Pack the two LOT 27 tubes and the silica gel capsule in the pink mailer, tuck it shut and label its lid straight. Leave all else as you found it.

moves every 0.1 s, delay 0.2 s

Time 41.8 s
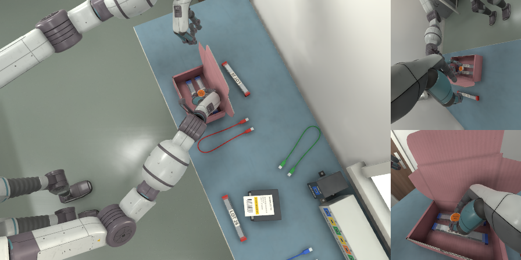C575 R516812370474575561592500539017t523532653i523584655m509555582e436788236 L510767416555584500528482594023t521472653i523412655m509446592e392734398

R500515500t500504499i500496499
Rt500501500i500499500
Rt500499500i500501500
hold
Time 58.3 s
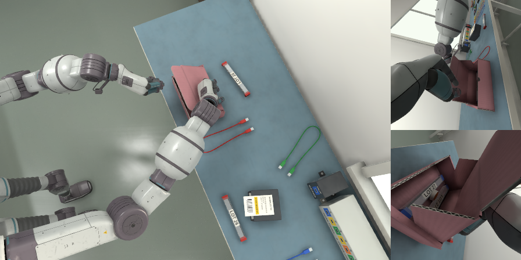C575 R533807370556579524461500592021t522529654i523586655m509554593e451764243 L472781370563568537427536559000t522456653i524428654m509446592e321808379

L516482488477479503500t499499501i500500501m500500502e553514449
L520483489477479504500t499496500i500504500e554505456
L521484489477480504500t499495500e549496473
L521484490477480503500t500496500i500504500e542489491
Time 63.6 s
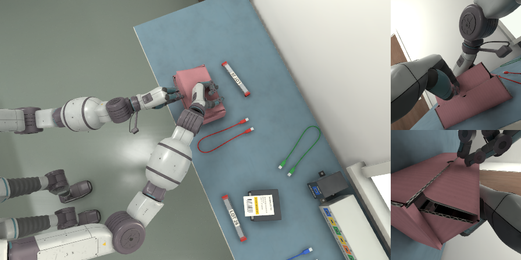C575 R532806370578554532462500593020t522530653i522586654m509554593e447775231 L491801364573561529443579477000t521451652i526433654m509445586e325823347

Rt501510498i501490499 L515474526496510513500i499499500
Rt501505499i501495499m500500496 L529488528496509511500t501500501
Rt500499500i500499500m500500496 L537497528497507509500t501499501i500501500
Rt500496501i500502501m500500496 L532507522498505506500i500501500
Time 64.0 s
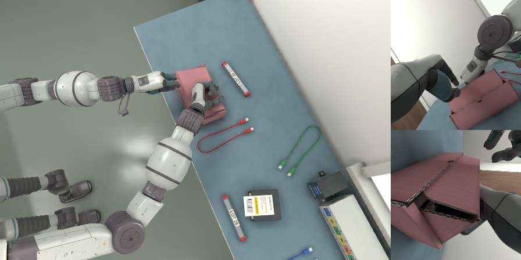C575 R532806370578553532462500592011t522536652i523581654m509554589e447775231 L488788372565574518428567482000t520456652i525428655m509445593e328809376

Rt500496501i499503501m500500497 L521515515499504504500
Rt500496501i499503501m500501499 L507523506t500499500
Ri499503500m500501501 L497525501499501501500i499501500
R502499500499500502500t500497500m500500503 L493527497i500501500
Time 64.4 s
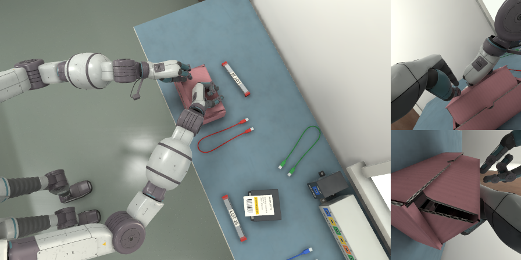C575 R532806370578553532462500592012t521535653i523581654m509554585e447775231 L500790380558581511421559486000t521455653i525428655m509445593e338798388

R505490499497500507500i500503500m500500503 L494525498
R508482499496501510500m500500503 L496523498t500503501
R509478498496501512500t500498500i499503500m500500503 L497520499
R505484499496500509500 L498515499t500504501
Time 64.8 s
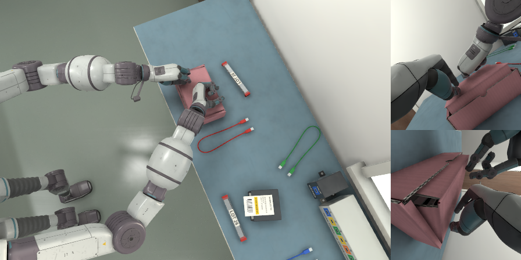C575 R533806369576557531462500593017t521532653i523584654m509554587e448773231 L498800380557581510420558486000t521452652i524429655m509445593e335800386

R503491499498500505500i500501500m499500503 L499509499
Rm499500503 Lt500506502
Lt500507502
Lt500508503
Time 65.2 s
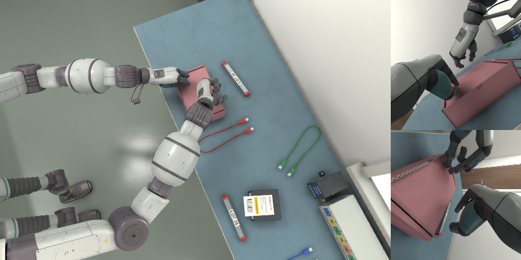C575 R535799369569567528462500593020t521530653i522587654m509554590e451766235 L497805380558581510420559486000t521451652i524429655m509445593e333802384

Lt501509503
R501500500i499501500
R504491490t501503500i500497500 L499493500t501514502i500497500
R508477475501502500500t500504500i500496500 L497477500t500516502i499496500
R508469458506507501500t500504500 L500462507495501502500t500510502i500501500
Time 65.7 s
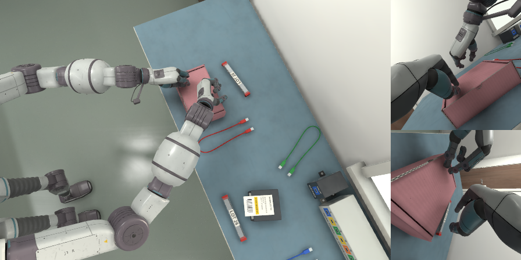C575 R535799369569567528463500593020t521530653i522587655m508554592e452766235 L497805380558581510420559486000t521451653i524429655m509445593e333802384

R501473446512513503500t500503500i500496500 L505457517488502505500t500496500
R494482440516518504500 L513467532480503509500t500490499
R491486440518520504500t501512497i502487497m500500497 L519481543474503511500t500491498
R490487442519521504500t500501500i500498500m500500501 L524489551470503513500
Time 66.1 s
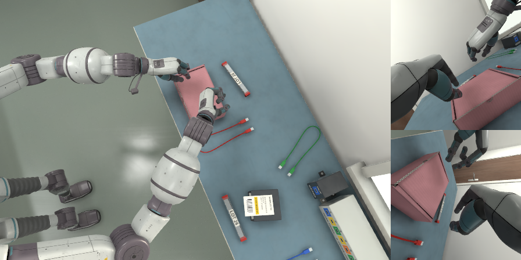C575 R537788351571566526474489596013t521534653i523582655m508554592e452769220 L498791383554584501417553482003t522461655i524429655m509445593e336795391

R490487440520523504500t501505499i501494499m501500500e452556466 L525493553468504513500
R490486441519523503500t500494502i499505502m500500502e447556478 L524491551469504512500
R490488444518521503500t500497501e447551487 L522493546472503511500
R492489447517520503500 L520494539476503510500
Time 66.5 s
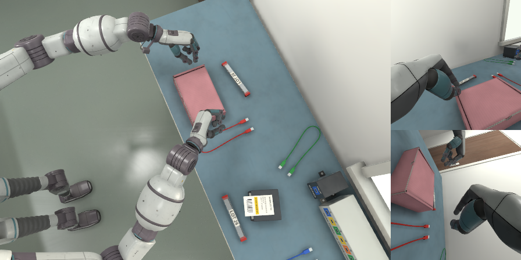C575 R533782327574564522504463593005t522539652i524576654m509554592e439787200 L507787401538585463409528470000t522454653i524430655m509445593e349778402

R493492444518522504500 L513497524485502506500
R495496439519524504500t500499500i500501500 L505500509494500503500
R497503436520526504500
R501511436521527504500e436538527
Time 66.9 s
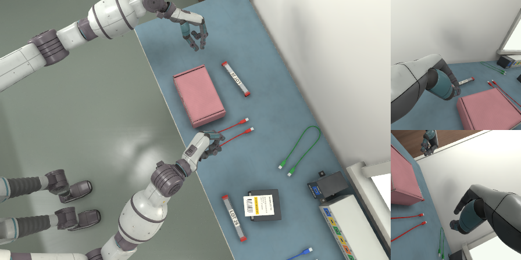C575 R530778305575564517531443576010t522536653i523580655m508554593e419805196 L513784413526574438405508469000t522454653i524430655m509445593e367767401

R506522439520526504500e447527516
R511530441519526504500e461517503
R514533443519525504500e470511498
R513536445520525504500e476509497
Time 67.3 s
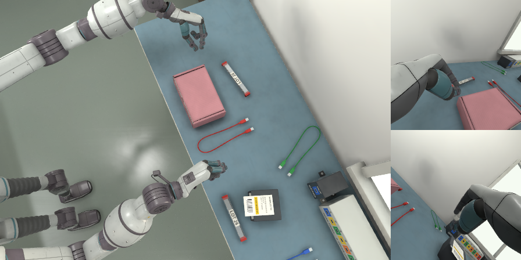C575 R531783279576565510556429542011t522536653i523580655m508554593e396819202 L512784413527574439406508468000t522454653i524430655m509445593e367768401

R513536445519524504500e483506494
R512534449518523504500e490503491
R509521466512515502500e496500494
R504511486505507501500e498500499
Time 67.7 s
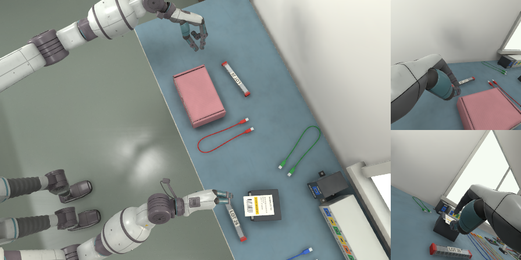C575 R536796257574568504568426502011t522536653i523580655m508554593e387823199 L513784413527574439406508468000t522454653i524430655m509445593e367768401

Re499500503
hold
hold
hold
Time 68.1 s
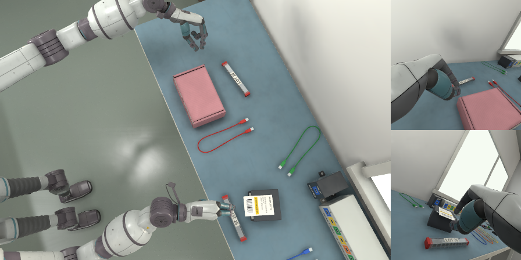C575 R538800250573568503568428490011t522536653i523580655m508554593e386822197 L513784413527574439406508468000t522454653i524430655m509445593e367767401

hold
hold
hold
R513509501
R525517500500501500500
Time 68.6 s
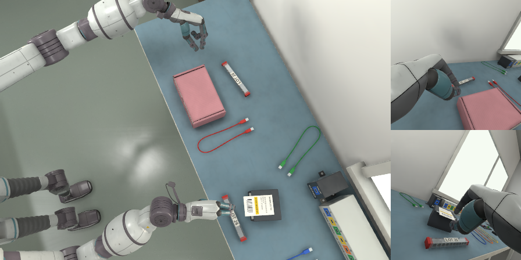C575 R538800251573568502568428490011t522536653i523580655m508554593e386823198 L513784413527574439406508468000t522454653i524430655m509445593e367767401

R533521500
R532517500e519494509
R530511500e521493506
R526505500t500501500i500498500e520492506
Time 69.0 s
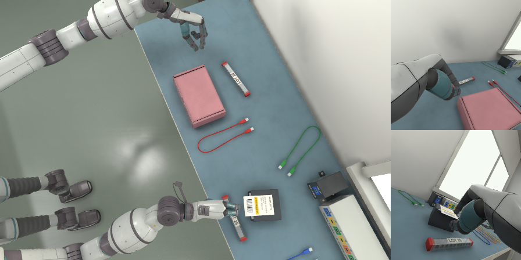C575 R546805251573568502568428489011t522536653i523580655m508554593e390822201 L513784413527574439406508468000t522454653i524430655m509445593e367767401

R520502500t500504500i501494500e516493506
R515499500e512495504
R508500500t500504500i501494500e507498502
R503499500t499504500i500494500e503499500
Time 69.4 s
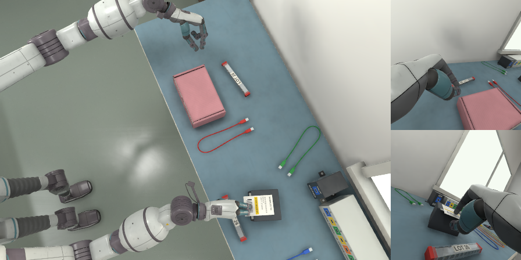C575 R556808251573568501568428489009t522537653i524578655m508554593e397819204 L513784413527574439406508468000t522454653i524430655m509445593e367767401

Ri500495500
R499499500t500504500i500500499
Rt500504500
R500500500t500505500
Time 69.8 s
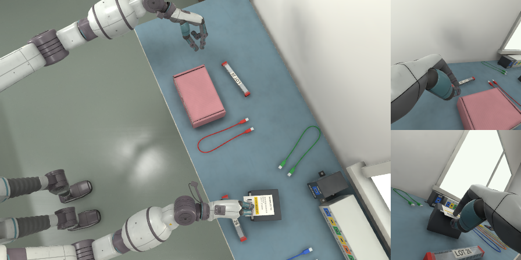C575 R558808251573568502568428489001t521541653i524572656m508554593e399818204 L513784413527574439406508468000t522454653i524430655m509445593e367767401

Rt500505500i500501500
Rt500505500i499502501
Rt501502499i500499500
Rt501504498i501496499m500500497
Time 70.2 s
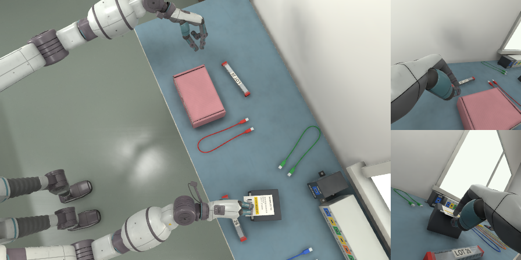C575 R558808251573568502568428489000t521544654i524573654m508554593e399818204 L512784413527574439406508468000t522454653i524430655m509445593e367767401

Rm500499496
Rt500505499i500495499
Rt500503500i500496499m501500496
Rm501500496 L500500500
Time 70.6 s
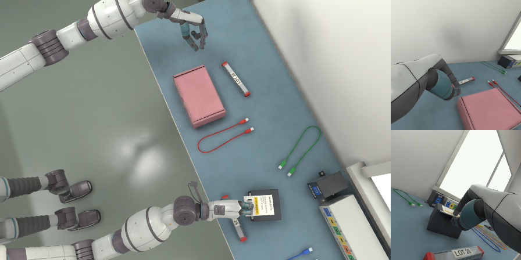C575 R558808251573568502568428489000t522548652i525572655m508554590e399818204 L513784413527574439406508468000t522454653i524430655m509445593e367767401

Rm500500496
Rt500503499i501496499m500500496
R501499500
R502494500m500501498
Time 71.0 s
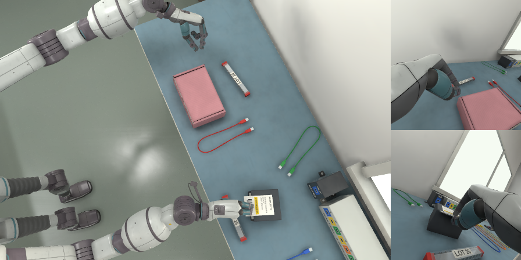C575 R558808251573568502568427489000t522548653i524572655m509553586e399818204 L512784413527574439406508468000t522454653i524430655m509445593e367767401

R503488500m500501498
R504483500
R506480500
R508478501
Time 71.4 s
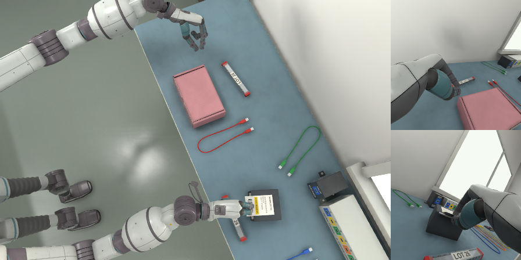C575 R559806251573568501568428489000t522550652i525570654m509554583e400817204 L513784413527574439406508468000t522454653i524430655m509445593e367768401

R511477501
R513475501
R513471501e521488497
R510467501e521487496
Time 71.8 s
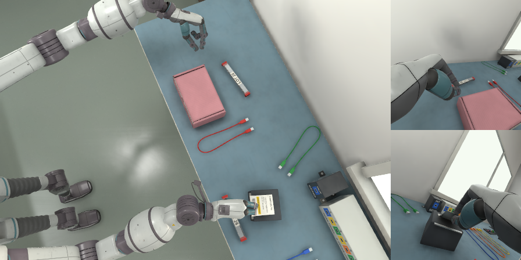C575 R562797251573568502568428489000t522550652i525569654m509555582e405815204 L513784413527574439406508468000t522454653i524430655m509445593e367767401

R503465509e517489501
R491467526500498500500
R480473544500496500500
R475477556500495500500e503499518
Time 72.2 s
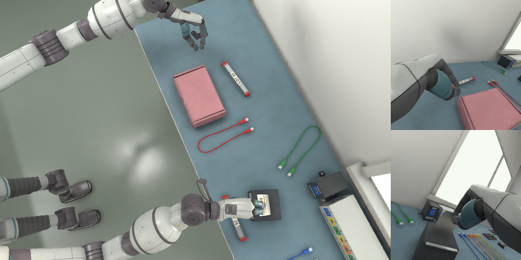C575 R566785252573568501568428489000t522551652i525569654m509555582e413810203 L513784413527574439406508468000t522454653i524430655m509445593e367767401

R474480559500495500500e508495511
R473482559500495500500e509495513
R473484559500495500500t501501500e512492509
R473483560500495500500e516489508
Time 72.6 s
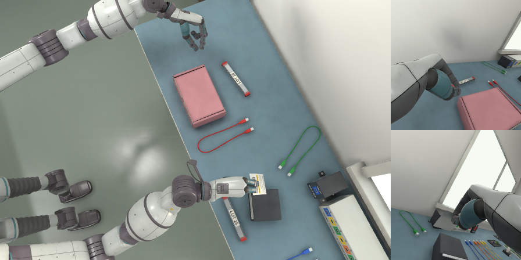C575 R557775273573568506568427493000t522551652i525569654m509555582e415809210 L512784413527574439406508468000t522454653i524430655m509445593e367767401

R473485559500495500500e519485507
R472490561500495501500e516488513
R472494561500495500500e518485512
R472500561500494500500e520483510
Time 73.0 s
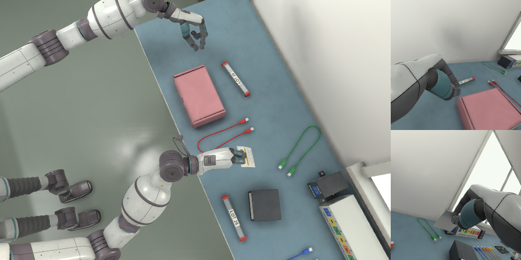C575 R546768296573568510569427498000t522551652i525569654m509555582e421805214 L513784413527574439406508468000t522454653i524430655m509445593e367767401

R473505560500494500500e520482510
R473511559500494501500e514486517
R473514559500495501500e503494526
R472517559501495501500e494500533
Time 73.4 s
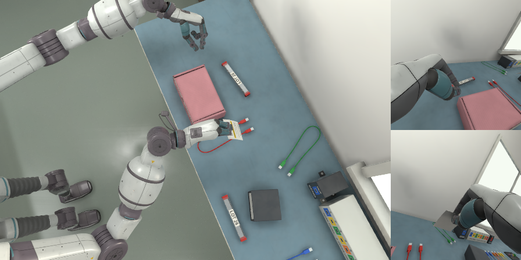C575 R535768321572568515568427503000t522551652i525569654m509555582e428799218 L513784413527574439406508468000t522454653i524430655m509445593e367767401

R472518560501495500500e490503537
R473518560500494500500e489501537
R473517559500494500500e488500538
R473517559500495500500e488498538
